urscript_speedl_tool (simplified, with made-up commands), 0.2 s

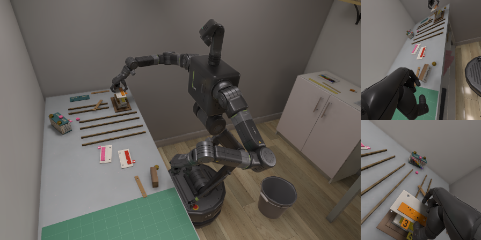R -376 869 1434, 1 100 -4, -91 0 -40, 33, tips 15 13 113, 15 80 114, 6 44 67, -9 41 60, -21 40 54. L 53 845 715, 1 100 0, 89 0 -46, 13, tips 17 -27 106, 17 -67 108, 6 -43 74, -10 -40 66, -21 -39 60. Base. Camera 1811, 4 61 80, 100 -6 0

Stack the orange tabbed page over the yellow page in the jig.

right: speedl(in_tool([-0.112, -0.015, 0.036, -0.01, 0.01, 0.02]), a=5)
right: rq_move(173)
right: set_thumb([0.000, 0.000, 0.000])
right: set_index([0.000, 0.000, 0.000])
right: set_middle([0.000, 0.000, 0.000])
right: set_ring([0.000, 0.000, 0.000])
right: set_little([0.000, 0.000, 0.000])
left: speedl(in_tool([0.002, -0.001, -0.001, 0.00, 0.00, 0.00]), a=5)
left: rq_move(220)
left: set_thumb([0.000, 0.000, 0.000])
left: set_index([0.000, 0.000, 0.000])
left: set_middle([0.000, 0.000, 0.000])
left: set_ring([0.000, 0.000, 0.000])
left: set_little([0.000, 0.000, 0.000])
set_base([0.000, 0.000, 0.00])
